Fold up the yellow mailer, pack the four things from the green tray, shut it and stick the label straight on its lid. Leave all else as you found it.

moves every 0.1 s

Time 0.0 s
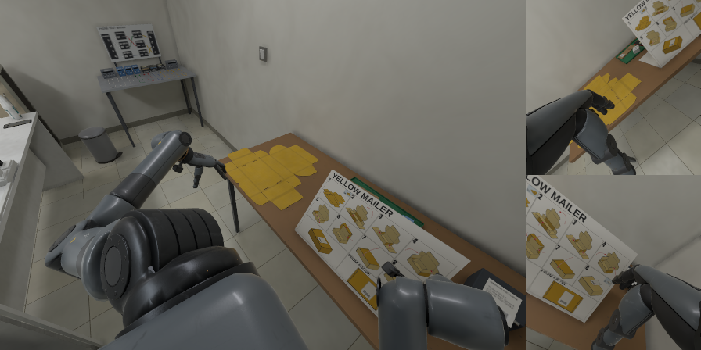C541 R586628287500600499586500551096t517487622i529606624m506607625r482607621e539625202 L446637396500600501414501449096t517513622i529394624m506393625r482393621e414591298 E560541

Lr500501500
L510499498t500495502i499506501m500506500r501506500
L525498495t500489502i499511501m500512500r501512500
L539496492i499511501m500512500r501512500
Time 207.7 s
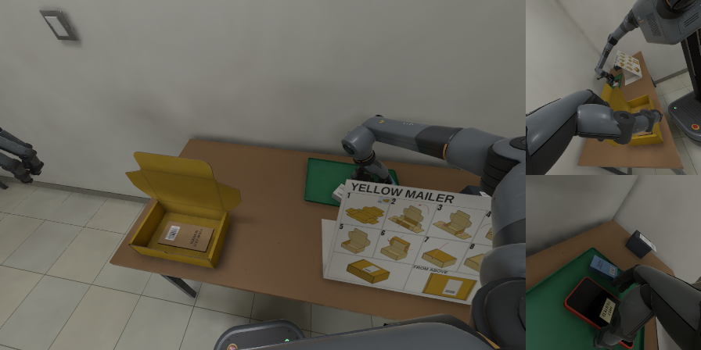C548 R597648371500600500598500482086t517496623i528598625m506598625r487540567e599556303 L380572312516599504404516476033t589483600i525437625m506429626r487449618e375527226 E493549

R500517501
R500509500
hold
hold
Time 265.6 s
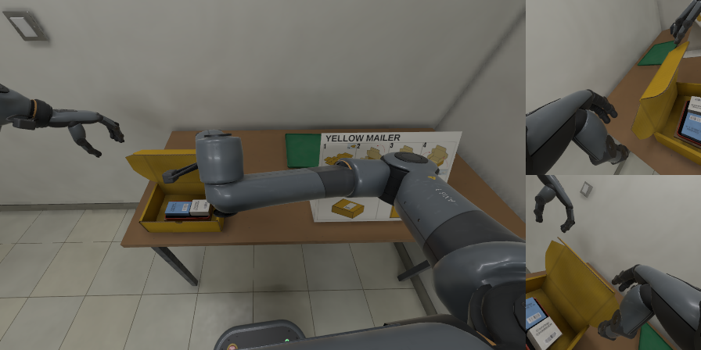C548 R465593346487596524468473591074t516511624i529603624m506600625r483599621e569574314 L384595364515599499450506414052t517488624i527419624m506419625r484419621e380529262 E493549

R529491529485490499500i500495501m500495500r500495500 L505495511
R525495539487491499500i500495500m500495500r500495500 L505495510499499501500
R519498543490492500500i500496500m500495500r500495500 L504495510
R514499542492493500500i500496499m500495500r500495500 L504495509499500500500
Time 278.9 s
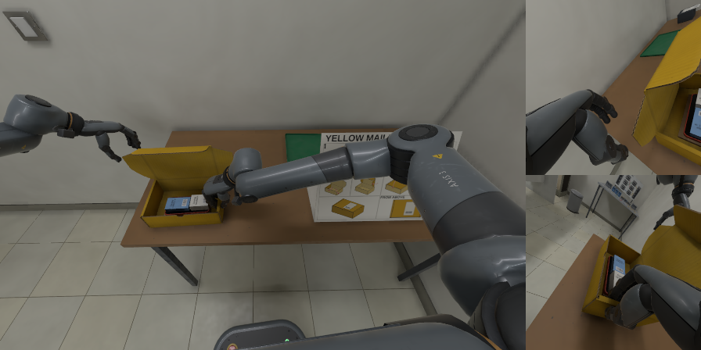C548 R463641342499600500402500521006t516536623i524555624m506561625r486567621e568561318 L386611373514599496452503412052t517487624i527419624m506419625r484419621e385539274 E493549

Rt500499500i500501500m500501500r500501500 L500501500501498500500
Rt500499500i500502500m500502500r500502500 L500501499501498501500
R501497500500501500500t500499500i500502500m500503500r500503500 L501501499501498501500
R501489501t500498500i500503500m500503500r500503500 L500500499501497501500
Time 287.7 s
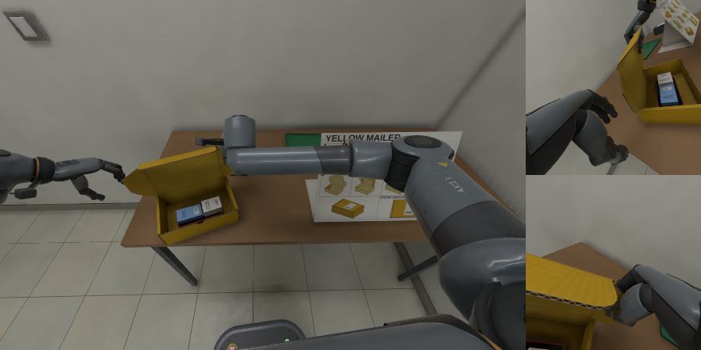C548 R468615370477597501490496599000t517538623i524553624m506552625r487550621e569566316 L385618340516599504443512419052t517488623i527419624m506419625r484419621e374535244 E493549

hold
hold
hold
L501503485500496501500t500495500i499505500m500505500r500505500
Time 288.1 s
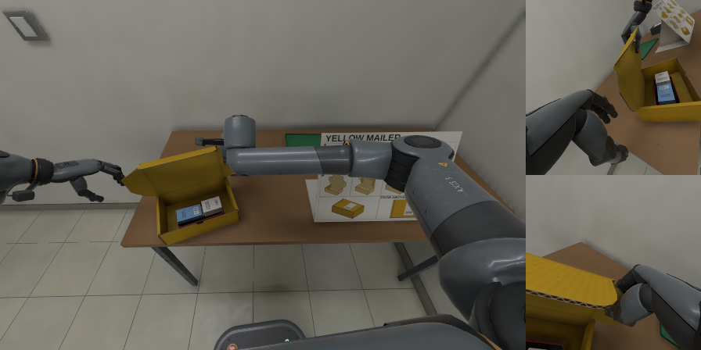C548 R468615370477597501490496599000t517538623i524553624m506552625r487550621e569566316 L385618339516599504443512419052t517488623i527419624m506419625r484419621e374535243 E493549

L502506470500493502500
L506508459500494503500t500499500i500501500m500501500
L512510457500499504500t500494500i500503500m500501500
L519510461500506504500t500499500i500501500m500501500
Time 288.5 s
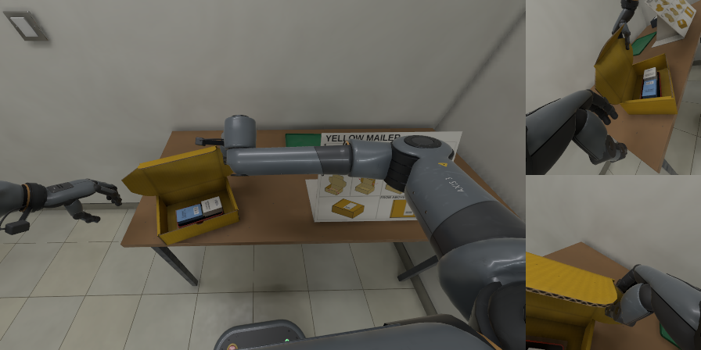C548 R468615370477597501490496599000t517538623i524553624m506552625r487550621e569566317 L388623322510599505447509416044t517483623i526423624m506423625r485424621e374532229 E493549

L524509468499513503500t500495500i500503500
L528508476499516503500t501488498i499507499m500505499
L531508484499517503500t500501500i500501500m500501500
L534507494499517503500i500499500m500499500
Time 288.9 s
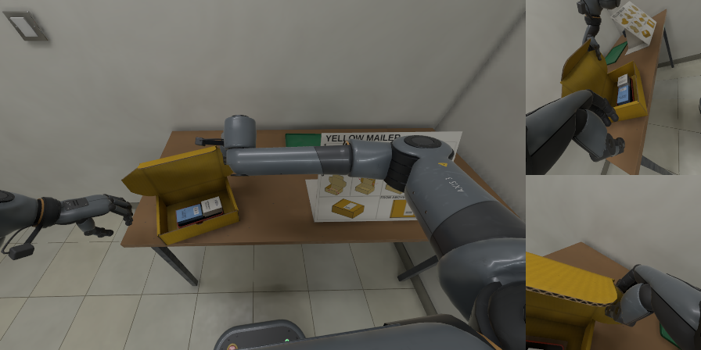C548 R468615370477597501490496599000t517538623i524553624m506552625r487550621e569566316 L401626313506600502428506430034t517477623i526427624m506426624r485424621e374530225 E493549

Rm500492496r500495497 L536506502499516503500
L535505508499513503500
L531504511499511503500e499504526
L526503510500509502500e501502526
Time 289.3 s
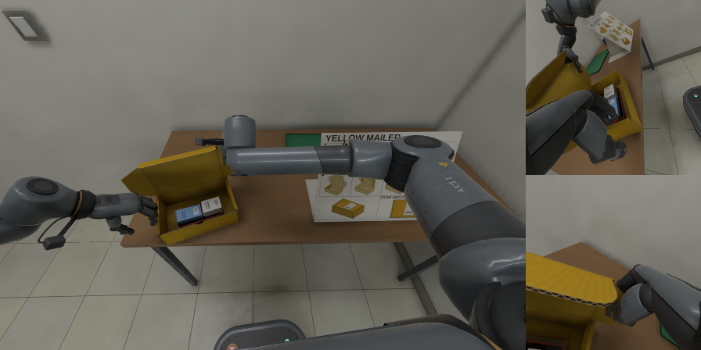C548 R468615370477597501490496599000t517538623i524553624m506552624r487550621e569566316 L415628317501600500416501445042t517482623i526425624m506424624r485424621e373533234 E493549

L521502509500507502500e501502521
L512501504500504501500
hold
hold
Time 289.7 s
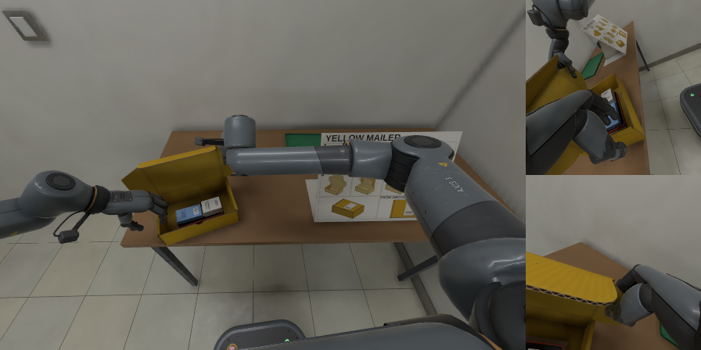C548 R468615370477597501490496599000t517538623i524553624m506552624r487550621e569566316 L419629318500600500414500449042t517482623i526425624m506424624r485424621e374533239 E493549

L500500500
Rt504524490i499489495 L501502500500501500500t500497500i500502500m500502500r500503500
Rt505532484i499484492m500489494r500494497 L502512501500503500500t500495500i500504500m500505500r500506500
Rt506533484 L503522502500504500500
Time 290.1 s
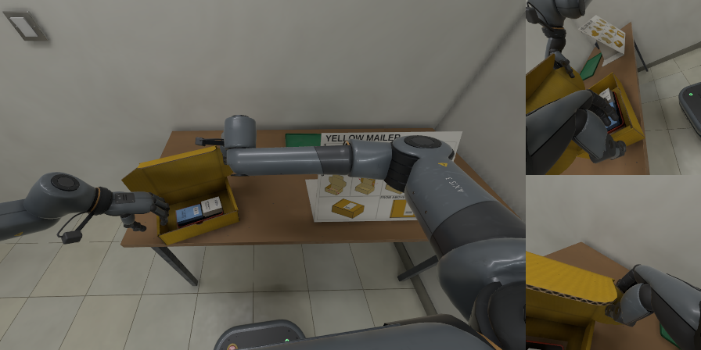C548 R468615370477597501490496599000t517539623i524553624m506551624r487550621e569566316 L419632319500600500412500452036t517479623i526427624m506427624r485427621e373534241 E493549

Rt506534483i499483492m500488493 L503525502500504500500t500496500i500504500m500505500r501506500
L504521502500504500500t500497500i500504500m500505500r501506500
L503515502500503500500t500497500m500505500r501506500
L502509501500502500500t500497500i500503500m500505500r501506500
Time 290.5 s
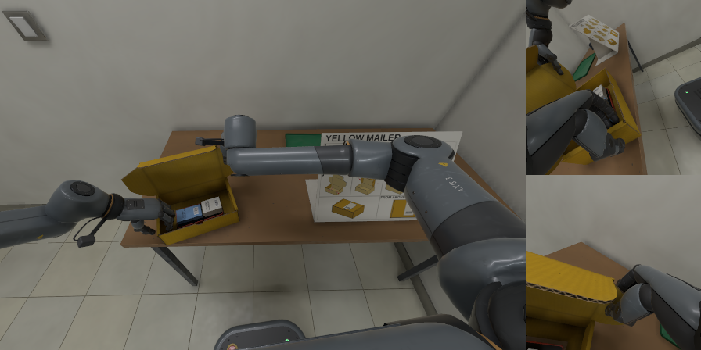C548 R468615370477597501490496599000t517539623i524553624m506551624r487550621e569566316 L421640320500600500410500456027t517476623i525431624m506433624r486434621e374539247 E493549

L501504500t500496500i500503500m500505500r501506500
Lt500496500i500503500m500505500r501506500
Lt500496500i500503500m500505500r501506499
Lt500496500i500503500m500505500r501506499
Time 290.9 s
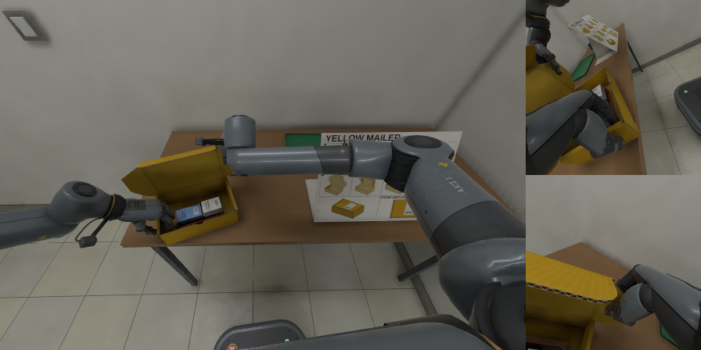C548 R468615370477597501490496599000t517539623i524553624m506551624r487550621e569566316 L421641320500600500410500457018t517472623i525435624m506439624r486441621e374539248 E493549

Lt500496500i500503500m500505500r500504500
Lt500496500i500503500m500505500r500501500
Lt500496500i500504500m500505500
Lt500501500m500505500r500500499
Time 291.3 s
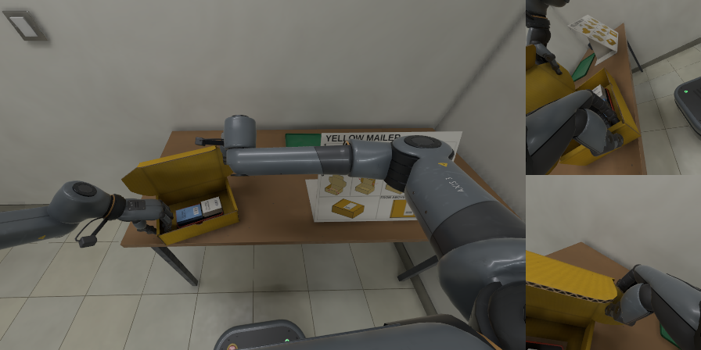C548 R468615370477597501490496599000t517539623i524553624m506551624r487550621e569566316 L421641320500600500410500457011t517468624i525439624m506443625r486442622e374539248 E493549

Lt500501500i500504501m500500499
L499501500i500504500m500500499
R500500501 L497501503500502500500i500505500
R501500502 L494500507500504500500i499506500
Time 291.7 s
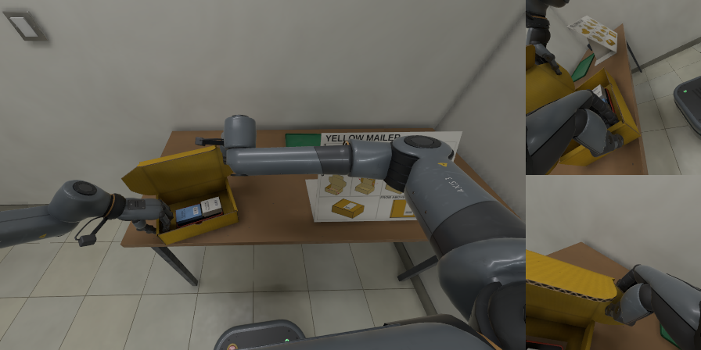C548 R468615370477597501490496599000t517539623i524553624m506551624r487549621e569566317 L420641321500600500409500459010t517470624i524444625m506443625r486442621e374540249 E493549

R501500503 L492500511500505500500
R501500504 L491500513500505500500t500497500i500501500
R501500504 L490500514500506500500t501485496i500506497m500504499r500502499
R501500504 L490500516500507500500t503472489i499513493m500507496r500503499
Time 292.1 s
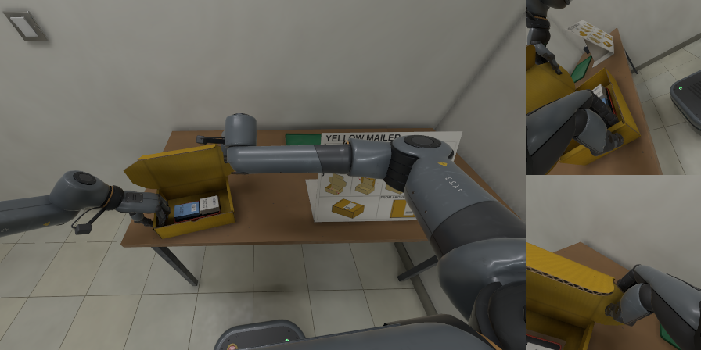C548 R469615372477597501490496599000t517539623i524553624m506551624r487549620e569566317 L416641326501600500406500467006t517467624i524446625m506444624r486442621e375541253 E493549

R500500505 L490500517500508500500t505465483i499519490m500510495r500505498
R500500505 L490500518500508501500t505467484m500510495
R500500503 L489499518500507501500t505467485i498519491m500511495
R500500503 L490499517501507500500t505468485
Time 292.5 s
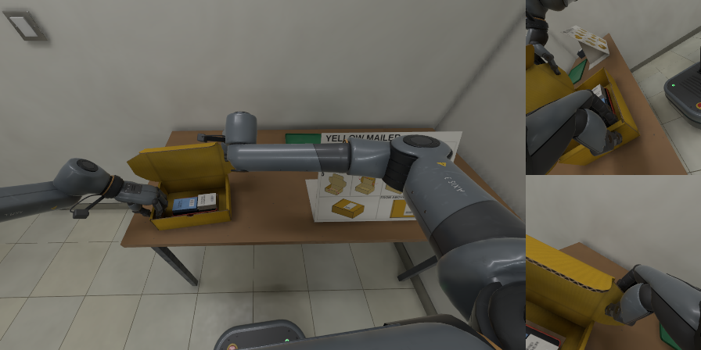C548 R469615374477597501490496599000t517539623i524554624m506551624r487549620e568566317 L411641334500600500402500478004t516466623i524446624m506444624r486442621e377544260 E493549

L491500516500506500500
R499500502 L492500514500506500500
R499500502 L493500513500505500500
R500499502 L495500510500504500500
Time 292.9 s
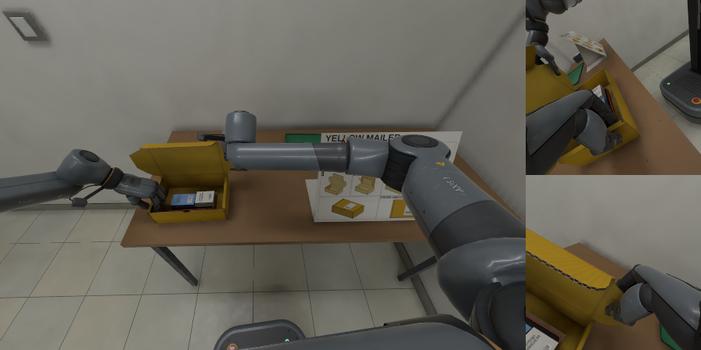C548 R468615375477597501490496599000t517539623i524554624m506551624r487548620e568566317 L408641339501600500401501487004t516466623i524446624m506444624r486442621e379548266 E493549

L497500506
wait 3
R500500500
hold
L499500499
hold
hold
Rt502517493i499491496m500494497r500498499 L499501500500500501500
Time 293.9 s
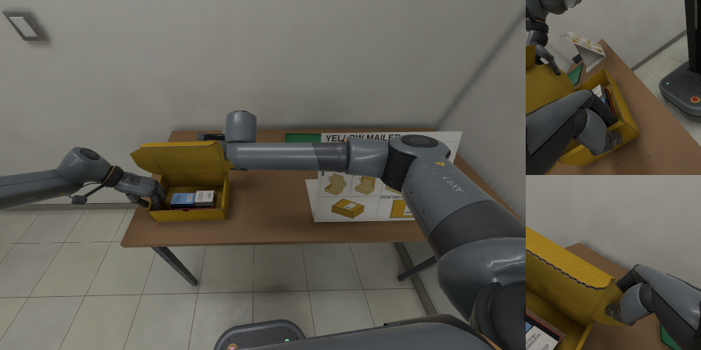C548 R468615375477597501490496599000t517539623i524554624m506551624r487548620e568566317 L408641340501600500401501488004t516466623i524446624m506444624r486442621e380548267 E493549

Rt499500500i500499500m500499500r500499500
Rt500499500i500501500m500501500r500501500
Rt500499500i500502500m500502500r500502500
R500500500t500499499m500503499r500503500
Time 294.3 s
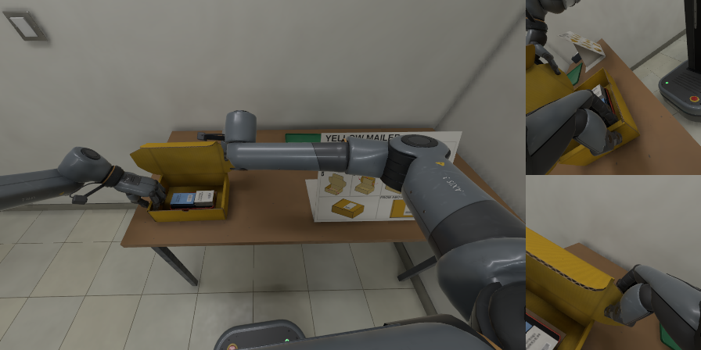C548 R468615375477597501490496599001t517537624i524555625m506553625r487549620e567566317 L407641340500600500401500488004t516465623i524446624m506444624r486442621e380548267 E493549

Rt500498500i500503500m500503500r500504500
Rt500492500i501509500m500510500r499511500
Rt500486500i501514500m500513500r499516501
Rt500483500i502517500m500514500r498519501
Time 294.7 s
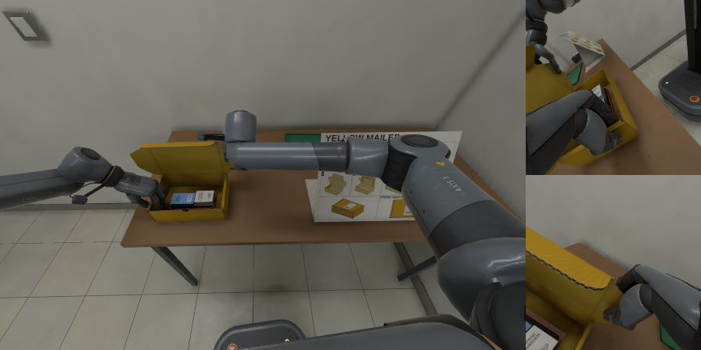C548 R468615375477597501490496599016t517530624i525563624m506561624r486559620e567566317 L407641340500600500401500488004t516465623i524446624m506444624r486442621e380548267 E493549

Rt499482500i502518500m500518500r498519501
Ri501512500m500515500r499512500
Rm500511500r499510500
hold
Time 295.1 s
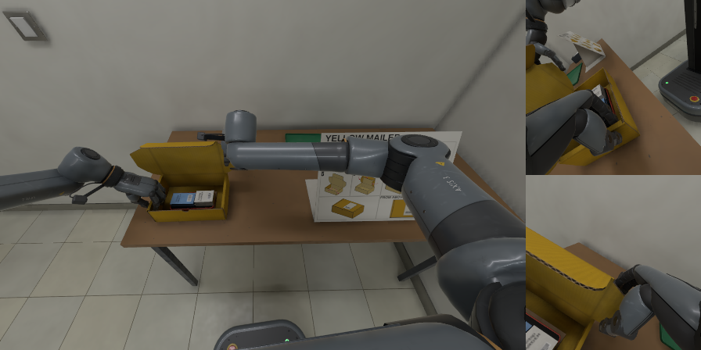C548 R468615375477597501490496599050t516513624i527580625m506579624r485578621e567566317 L407641340500600500401500488004t516465623i524446624m506444624r486442621e380548267 E493549

hold
hold
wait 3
R505500500499500500500
R513499499499499499500
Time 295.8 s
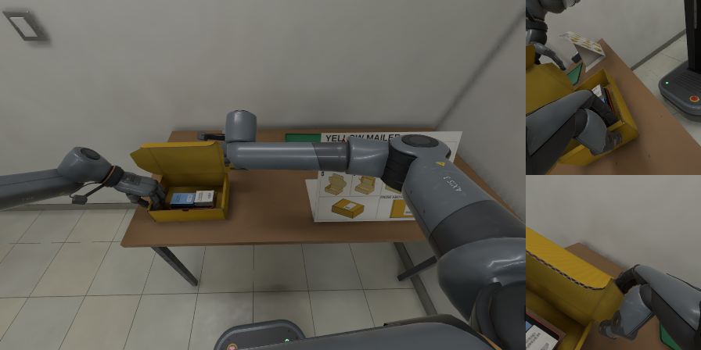C548 R469615375477597501490497599052t516512624i527581625m506581624r484581621e568566317 L407641340500600500401500488004t516465623i524446624m506444624r486442621e380548267 E493549

R522498498499498498500e519492497
R528497497499497497500e524489495
R529496501498495496500 Lt506468485i499518491m500512494r500505498
R524495507497492495500
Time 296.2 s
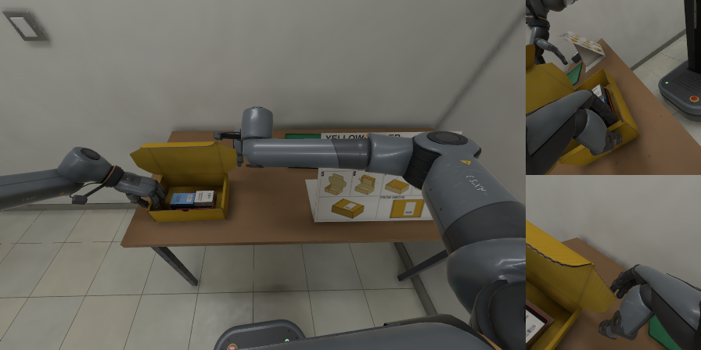C548 R480614374481598499485499599052t516512624i527581625m506581624r484581621e577562315 L407641340500600500401500488004t516465623i524446624m506444624r486442621e380548267 E493549

R513494515496489494500
R500493523495486494500
R487493524496484495500
R480494521497484496500
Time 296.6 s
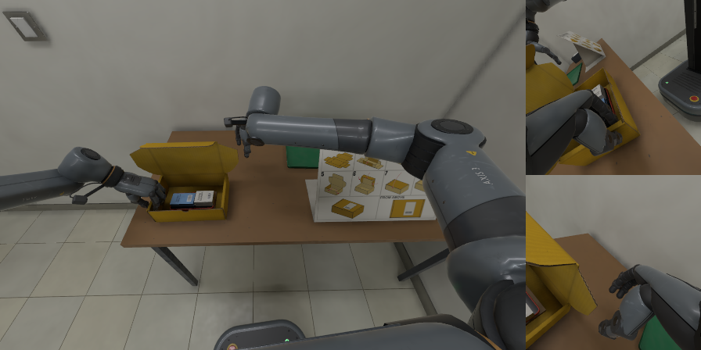C548 R482611382490599490466507594052t516512624i527581625m506581624r484581621e573557317 L407641340500600500401500488004t516466623i524446624m506444624r486443620e380548267 E493549

R477496515498486497500
R477498508499490498500
R482500500499493499500
R491500492
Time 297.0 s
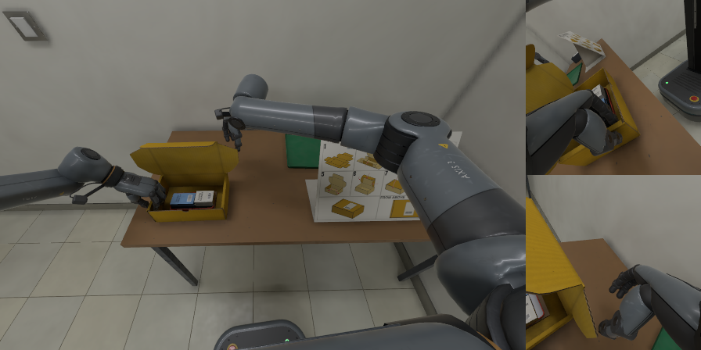C548 R473610386496599485452511587052t516512624i527581624m506581624r484581621e562556320 L407641340500600500401500488004t516466623i524446624m506444624r486443620e380548267 E493549

R497500487500499501500
R499501485500499502500e510499499
R498501485500499503500
R497501485500499503500t501500500
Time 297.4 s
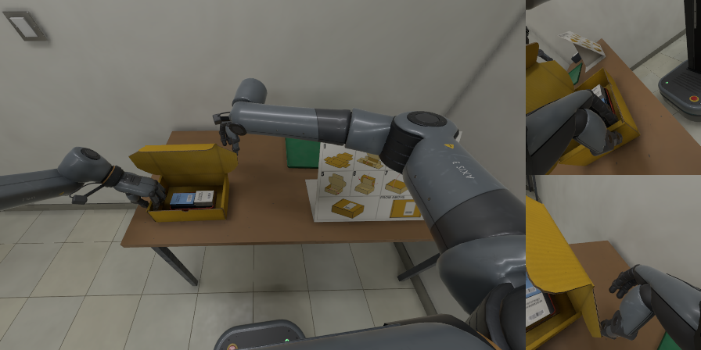C548 R472611380494599485450509586052t516512624i527581625m506581624r484581621e565556319 L407641340500600500401500488004t516466623i524446624m506444624r486443620e380548267 E493549

R496502485501499504500
R495502486501499505500
R495502486501500506500
R493502486501501506500
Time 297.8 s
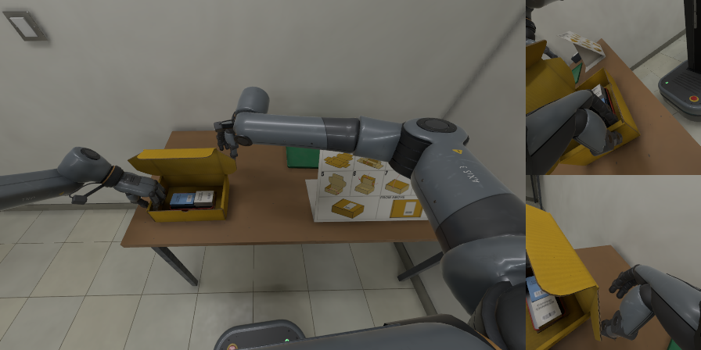C548 R470611374487598487448504585051t516513624i527581624m506581624r484581621e570559318 L407641340500600500401500488004t516466623i524447624m506445624r486442620e380548267 E493549

R494503489501501505500t502499500
Rt503499500
hold
Rt504499500
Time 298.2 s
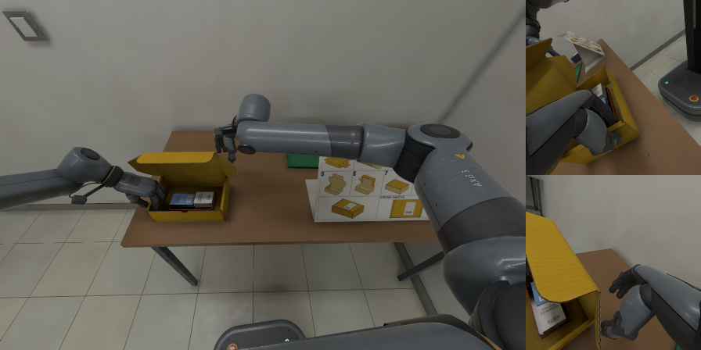C548 R468612372483598488449501586052t515512623i527581625m506581624r484581621e572560317 L407641340500600500401500488004t516466623i524447624m506445624r486442620e380548267 E493549

hold
Rt504500500
Rt504500500
R498500498500501501500t504500500 Lt507467484i499516492
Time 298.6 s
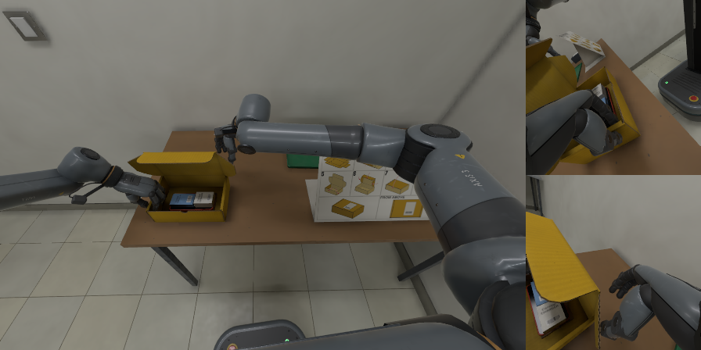C548 R469612372483598488449501586052t516512623i527581624m506581624r484581621e572560317 L407641340500600500401500488004t516466623i524447624m506445624r486442620e380548267 E493549

R496501494501504504500t504500500
R493501490502506508500
R491500491503508512500t505500500
R489500494503509514500
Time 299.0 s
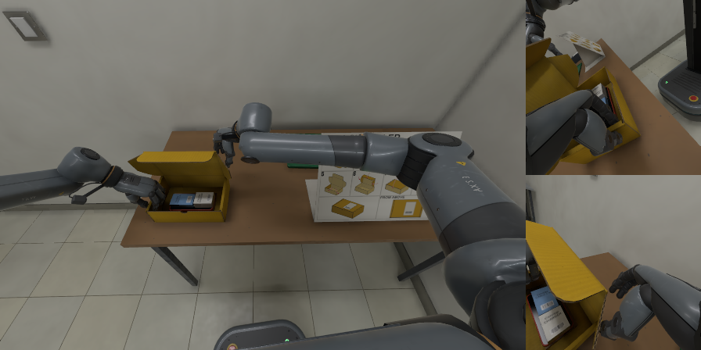C548 R466612369472596492455494589052t516512623i527581624m506581624r484581621e575565315 L407641340500600500401500488004t516466623i524447624m506444624r486442620e380548267 E493549

R488500497502509514500t505501501
R488500501501508514500
R488499504501508513500t503501501
R487499505500507511500e494517496 L501500500
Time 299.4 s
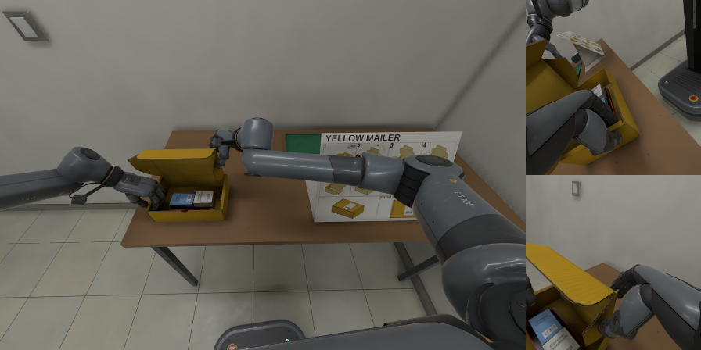C548 R461611369453588499468485594051t518513624i527581625m506581624r484581621e575575312 L407641340500600500401499488004t517466623i524447624m506445624r486443620e380548267 E493549

R488499507500505510500t502500500
R490500507500504508500
R495500504t501500500
hold
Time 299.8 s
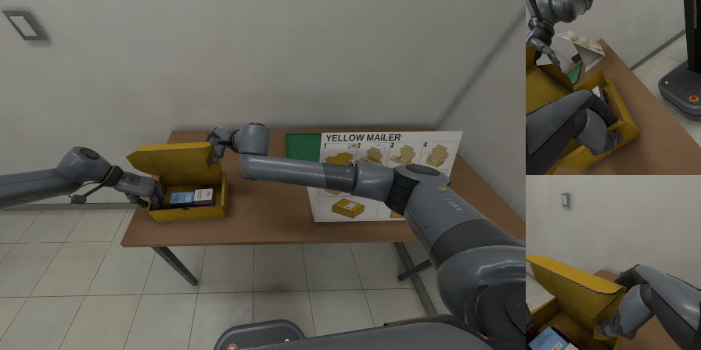C548 R457611371444583501475482595052t519513624i527581624m506581624r484581621e573579311 L407641340500600500401500488004t517466623i524446624m506445624r487444620e380548267 E493549

Rt500501500
Rt499500500
R498500501t499501500i500499500r500497500
R496500502500498501500t499505500i500497500m500499500r501494500
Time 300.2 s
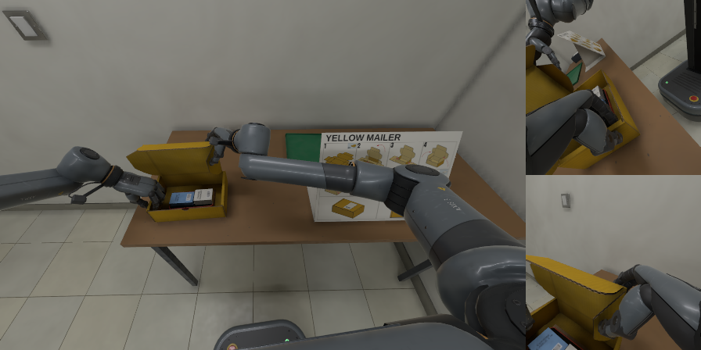C548 R457610372444583501475482595052t517512624i527581624m506581624r484581621e573579311 L407641340500600500401500488004t517466623i524446624m506445624r487444620e380548267 E493549

R494499503500497502500t500507499i500496500m500498500
R493499504500496503500t500501500i500500501m500499500r500500499
R496499503500496501500t501498500i500501500r500504500
R507500500501495496500t501496500i500502500
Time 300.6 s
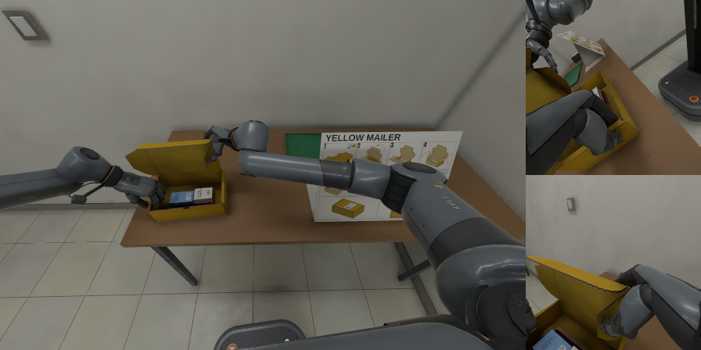C548 R455610373442581498470482594048t516515623i526579625m506580624r485578621e572578312 L407641340500600500401500488004t518465623i524446624m506445624r487444620e380548267 E493549

R519502498501493491500t501497500
R529504497502491488500t501498500
R535506496504490486500e522470501
R540509495505490485500t501500500e525471497
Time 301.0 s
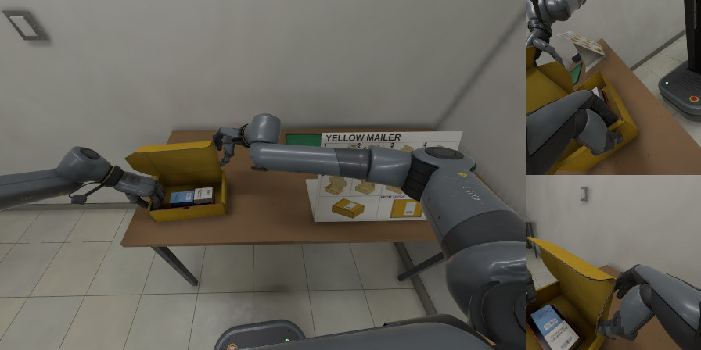C548 R466612371456590495456484588052t517512623i527581625m506580624r484580621e579568313 L407641340500600500401500488004t518465623i524446624m506445624r487444620e380548267 E493549

R540510493505489486500t500501500e525475494
R533510488506488488500e522481493 Lt505468485i499518492m500512493
R524510483506487489500
R515510478506486491500
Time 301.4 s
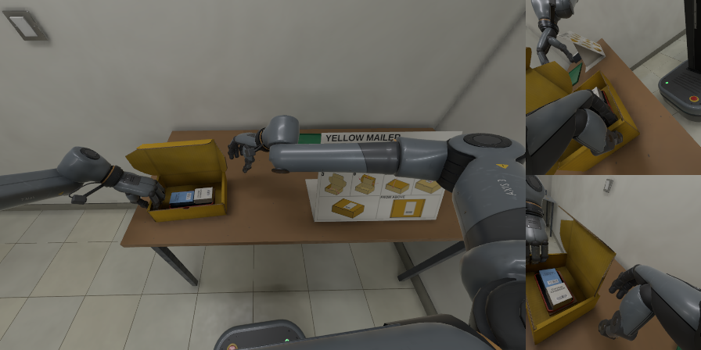C548 R481616367474597498439485578051t517513623i527580625m506580624r484580621e589559310 L407641340500600500401500488004t518465623i524446624m506445624r487444620e380548267 E493549

R508510474506485492500t500501500
R506510472507484492500
R504509473507484492500
R502509475506485493500
